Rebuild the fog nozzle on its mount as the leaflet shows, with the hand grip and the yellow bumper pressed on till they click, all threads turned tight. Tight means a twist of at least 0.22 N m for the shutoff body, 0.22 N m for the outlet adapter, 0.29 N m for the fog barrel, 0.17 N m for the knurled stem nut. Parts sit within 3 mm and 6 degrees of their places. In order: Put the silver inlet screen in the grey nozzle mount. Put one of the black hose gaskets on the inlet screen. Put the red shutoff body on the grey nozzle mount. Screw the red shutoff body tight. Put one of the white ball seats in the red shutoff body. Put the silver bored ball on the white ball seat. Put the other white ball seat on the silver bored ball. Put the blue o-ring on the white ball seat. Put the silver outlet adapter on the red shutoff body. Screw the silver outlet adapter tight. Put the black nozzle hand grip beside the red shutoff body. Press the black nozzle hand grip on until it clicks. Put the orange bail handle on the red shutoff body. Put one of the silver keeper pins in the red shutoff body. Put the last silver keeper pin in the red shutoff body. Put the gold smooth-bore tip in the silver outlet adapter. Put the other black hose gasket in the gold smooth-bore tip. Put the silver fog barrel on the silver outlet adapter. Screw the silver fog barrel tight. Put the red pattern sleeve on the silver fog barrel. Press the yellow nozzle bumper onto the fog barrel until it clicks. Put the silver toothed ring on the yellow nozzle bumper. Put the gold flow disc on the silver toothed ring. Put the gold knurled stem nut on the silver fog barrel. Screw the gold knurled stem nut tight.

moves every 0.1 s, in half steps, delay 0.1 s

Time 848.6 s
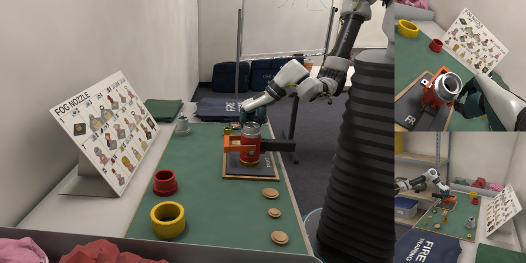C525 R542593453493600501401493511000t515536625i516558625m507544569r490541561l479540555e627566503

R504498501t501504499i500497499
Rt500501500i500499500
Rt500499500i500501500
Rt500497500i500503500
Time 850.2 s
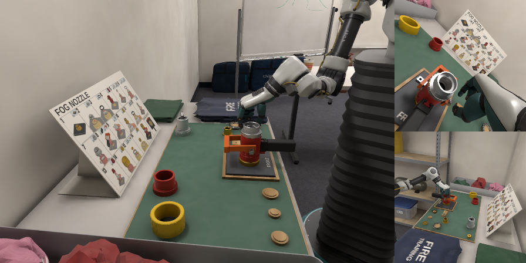C525 R540591459493599514400492503010t515529624i516565625m506544574r490540565l479539559e625565506

R482532592533484501500t500499500i499500500m500500501r500500501l500500501
R483538590530484502500
R485540579530484502500
R490538557528484502500t500499500
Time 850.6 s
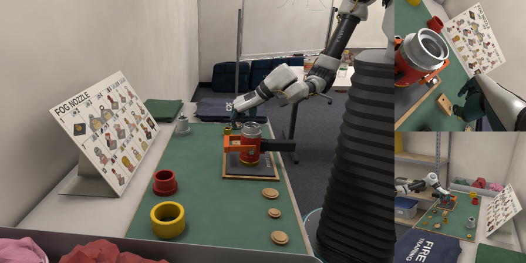C525 R536599478490593534401493490011t515529624i515565625m506543574r490540566l479539560e623566519

R496534536526486503500
R499520516518492504500
hold
hold
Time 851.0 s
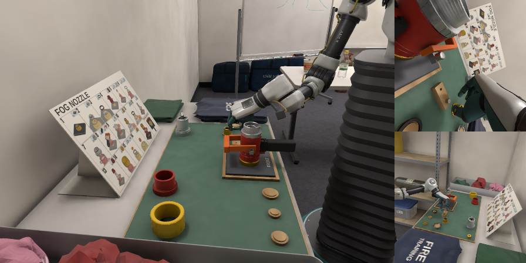C525 R535604484485588545402493482011t515529624i515566625m506543574r490540566l479539560e624566521

R502496498
R502500498
R504512499
R505528497
R505532497
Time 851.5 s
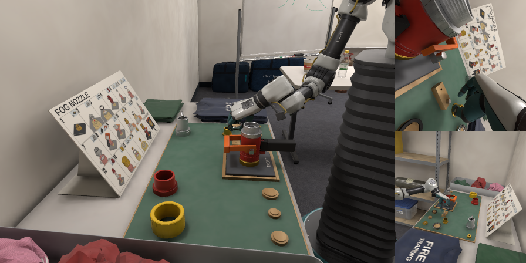C525 R535606484485588545402493482011t515529624i515566625m506543574r490540566l479539560e625567521

R502526498
R502514500
hold
R502498498
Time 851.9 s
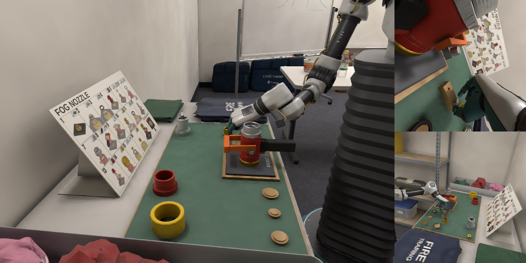C525 R535611483485588545402493483011t515529624i515566625m506543574r490540566l479539560e626567520

Rt500505500i500496500
hold
hold
Rt500504500i501496500
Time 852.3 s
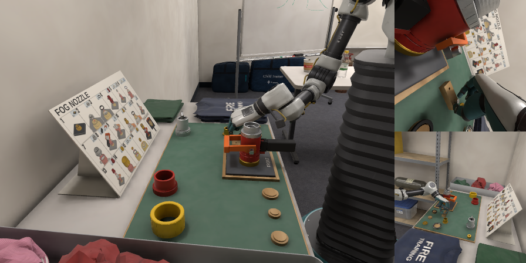C525 R536611483485588545402493483005t515533624i515562625m506543574r490540566l479539560e626567520

Rt500504500i501496500
Rt500499500
Ri500496500
Ri500496500
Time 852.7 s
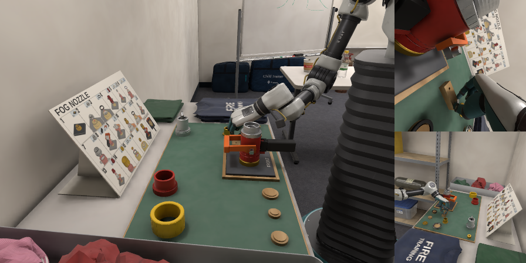C525 R536611483485588545402493483003t515533625i516558625m506544574r490540566l479539560e626567520

Rt500501500i500499500
Rt500506499i500497499m500500499r500500499l500500499
Rm500500497r500500497l500500497
Rt500506499i500496499
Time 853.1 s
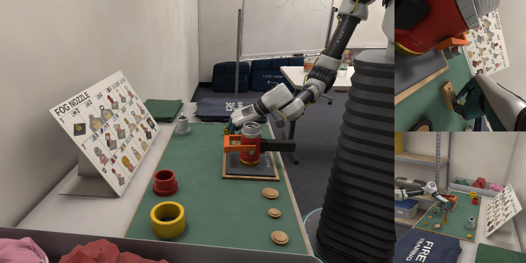C525 R536611483485588545402493483002t515534625i516557625m506544573r490540565l479539559e626567520

Rm500500497r500500497l501500497
Rm500500497r500500498
Rm500500497r499501498l500501498
R500494500
R502476500
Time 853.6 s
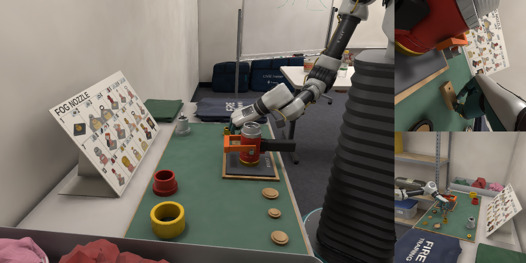C525 R536610483485588545402493483001t515534625i516557626m506544569r490541561l479540555e626567520

R502454498
R503430486498504500500
R503414474500508500500
R504402452500510500500
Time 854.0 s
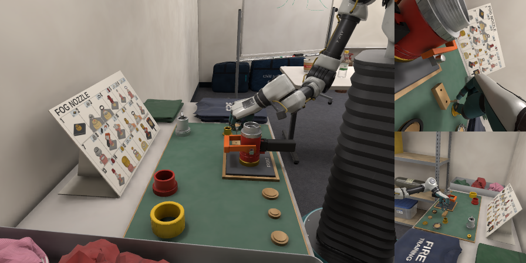C525 R536598481487588545401493485001t515535625i516557626m506544569r490541561l478540555e624566518

R506402436500510500500
R504402425500510500500
R504408423500508498500
R505412419502508498500
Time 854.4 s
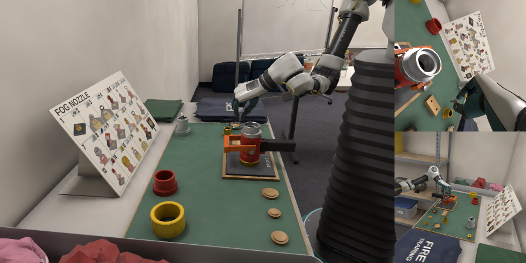C525 R536579467490589545401493492001t515535625i516557626m506544569r490541561l478540555e620563500

R505414417502508500500
R507420411500508500500
R507432408500508500500
R508454397500510500500
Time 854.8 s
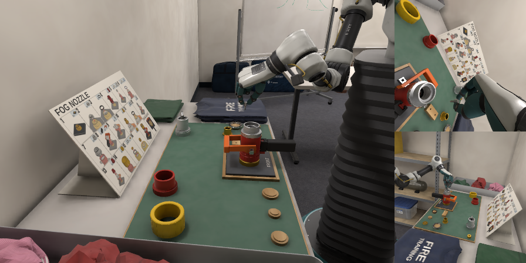C525 R537564449493588547400493497001t515535625i516557626m506544569r490541561l478540555e618553479

R508484395500510500500
R507530409500510500500
R506572434500508502500
R506596460498508502500
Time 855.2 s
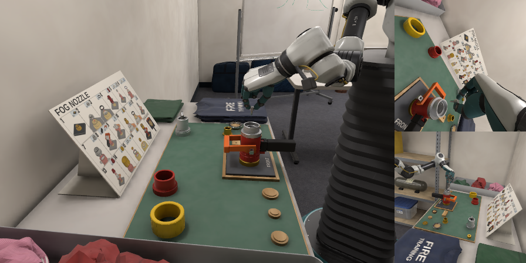C525 R538569431496588548400493504001t515535625i516557626m506544569r490541561l478540555e617542465

R504596480498506500500
R503580495498504500500
R502560498
R504532501
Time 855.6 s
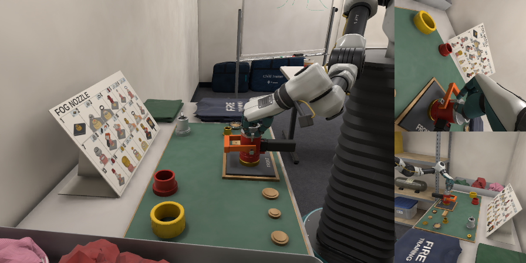C525 R539586428498588547401493508001t515535625i516557626m506544569r490541561l478540555e617541464

R502510500
hold
R502496500
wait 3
R503496503
hold
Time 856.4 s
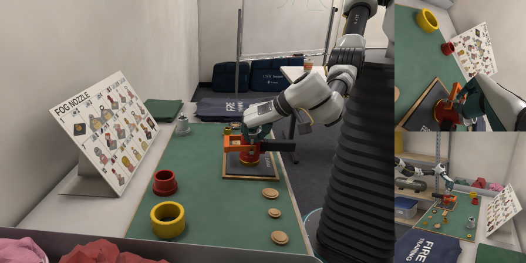C525 R539588428498588547401493508001t515535625i516557626m506544569r490541561l478540555e617541464

hold
hold
R502500498
R503504497502500498500
R503504497
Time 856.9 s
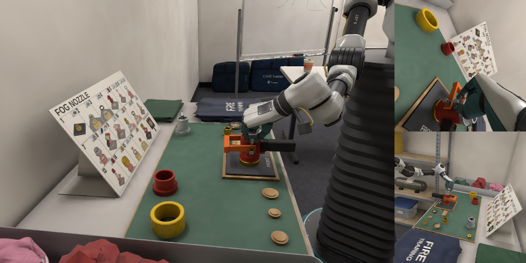C525 R539588428498588547401493508001t515535625i516557626m506544569r490541561l478540555e617540464

hold
hold
hold
R504504501
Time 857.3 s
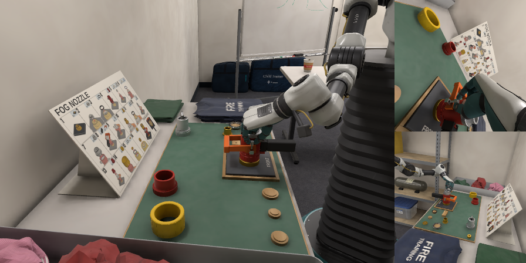C525 R539589427498588548400494508001t515535625i516557626m506544569r490541561l478540555e616540464

R504514501
R504518501
R502516500
hold
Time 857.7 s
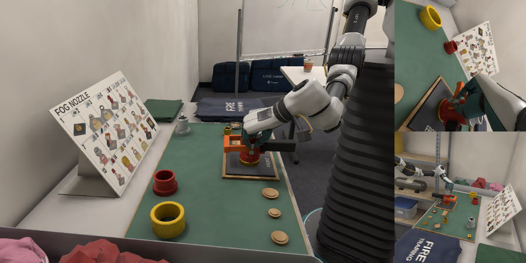C525 R539593427498588548400494508001t515535625i516557626m506544569r490541561l478540555e616539463

hold
R502496502498500500500
hold
hold
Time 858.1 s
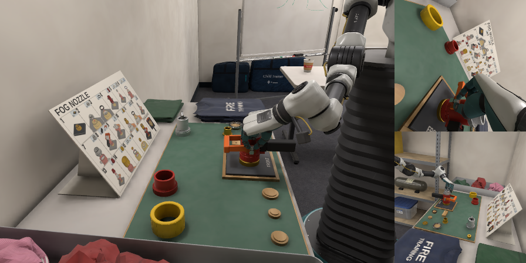C525 R539593428499588547400495508001t515534625i516557626m506544569r490541561l478540555e616539464

hold
Rt501504499i501497499
Rt500501500i500499500
Rt500499500i500501500
Rt500497500i499503500
R504496501t500495500i499505500
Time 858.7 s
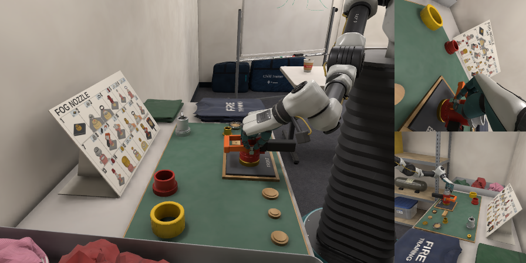C525 R539593428499588547400495508003t515533625i516558626m506544569r490541561l478540555e616539464

Rt500490499i499511499m500500502r500500502l500500502
Ri500509500l501499503
Rt500496500i500506500m500500502r500500502
Ri500501500m500500502r500500502l501499502
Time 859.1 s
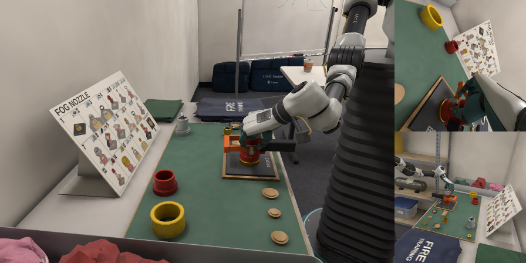C525 R539593428499588547400495508017t515524625i515568625m506544571r490541564l479539558e616540464

Rt500501500m500500502r500500502l500500502
R502494500t500501500m500500502
R502484500m500500502r500499501l500500501
R504476501m500500502
R504480501
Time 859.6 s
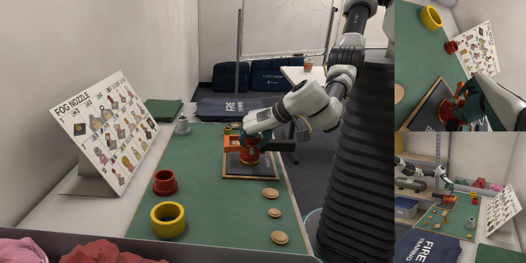C525 R539591428499588547400495508015t515525625i515568625m506544574r490540566l478539560e616540464

hold
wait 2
Rt500499500i500502501m500500501
Rt500491501i501511502m499501511
Rt500478502i503523502m498512533
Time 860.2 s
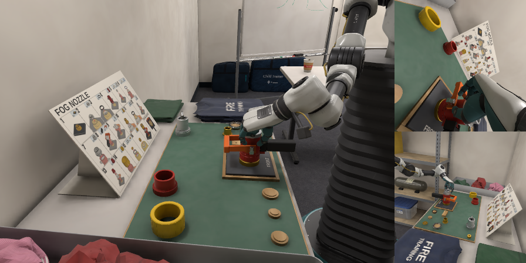C525 R539590428499588547400495508017t515525625i515570626m506543575r490540566l479539560e616540464

Rt500469500i506531499m498541547
Rt500472497i505525497m500554538
Ri505515496m502546517
Rm502528502
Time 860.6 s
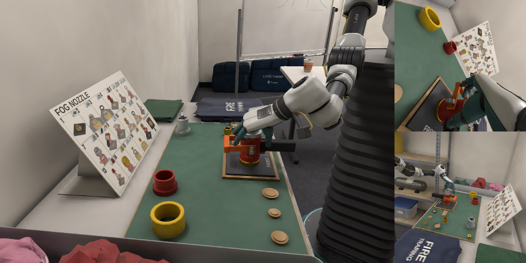C525 R539590428499588547400495508088t515493624i521603625m505588626r490540566l479539560e616540464

Rt500497499i502502499
hold
hold
hold
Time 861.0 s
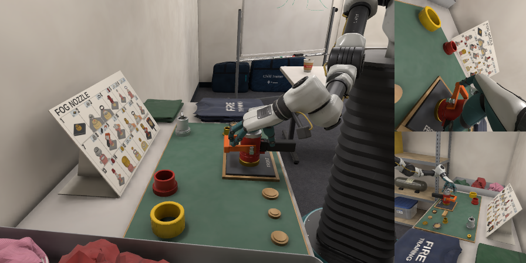C525 R539590428499588547400495508096t515488623i523601626m506606625r490540566l479539560e616540464

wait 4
R502466502498502500500t500504501i500501500m500498500
R503436507494502501500t500517502i500491500m500488500
R500410520490500500500t500516501
R500408539488500499500t500513500i501491499m500488500
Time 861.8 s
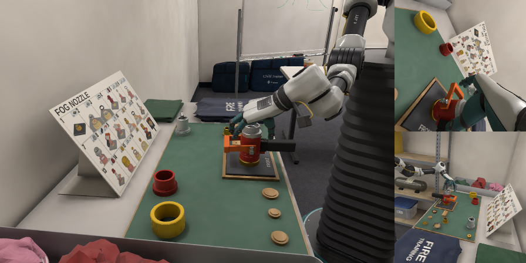C525 R539580429499590544400495508079t515501625i523593626m506597625r490540566l479539560e617543466

R494418566485502501500t500510500i501492499m500488500
R491444588484502501500t500512500i500490500m500488500
R488474606484502499500t500507500i500488500m500488500
R487500610484502499500t500504500i500495500m500495500
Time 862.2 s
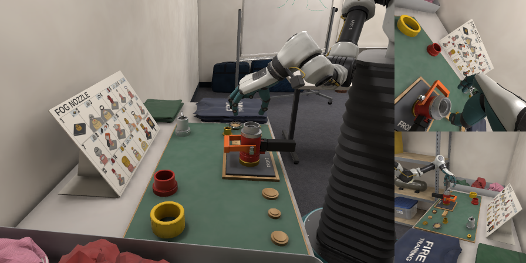C525 R536569445500594533401496510054t515514625i524582626m506582626r490540566l479539560e616552479

R489522608486502499500t500503500i500495500m500495500
R490534604487500501500i500499500m500498500l500500499
R491544600487500501500i500498500m500497500l501500500
R489550598488502499500t500503500i500498500m500497500l500500499
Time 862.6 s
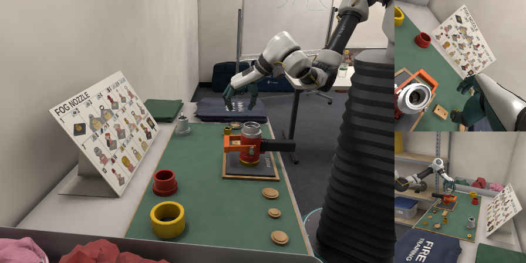C525 R534576467500597523401497510047t515516625i524578625m506578626r490540566l479539559e613560503

R490556596488502499500t500500499i500499500m500499500l501500500
R490558594488502499500t500499500
R491562590487500501500t500499500l500500501
R490564586487500501500
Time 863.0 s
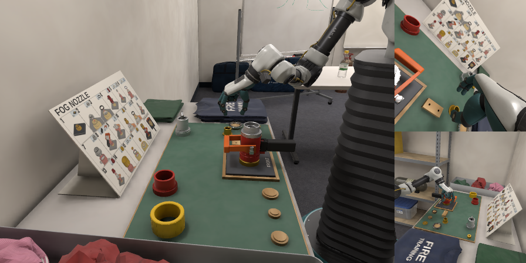C525 R531589486500599515401498512046t515516624i524577626m506577626r490540566l479539559e611559532

R493564580485502501500
R493560570486502499500
R495550552484502501500
R496538536485502501500
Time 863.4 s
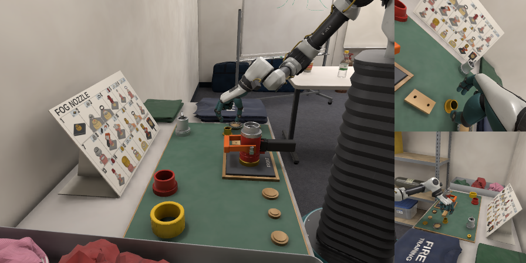C525 R529602500500600504401500513046t515517624i524577626m506577626r490540566l478539560e610552553

R500520518490500500500
R501506504
hold
hold
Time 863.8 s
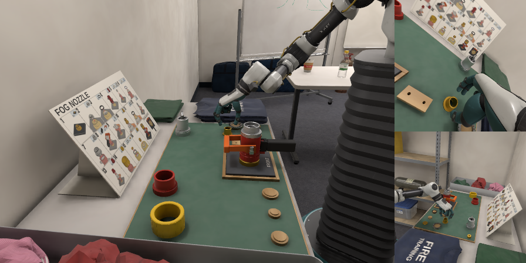C525 R529605502500600500401500513046t515517624i524577626m506577626r490540566l478539560e610549557

hold
hold
R500498498
R498500498
hold
